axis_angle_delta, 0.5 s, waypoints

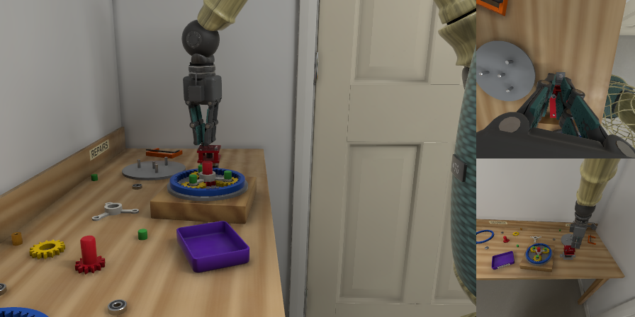R 690 -304 95, 0 -5 -100, -99 10 0, 13. Camera 392 642 295, 21 -94 -25, -98 -22 0

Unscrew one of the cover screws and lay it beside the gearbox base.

position: -1.3 0.9 0.0; rotation: 0.00 0.00 -1.00 66.9
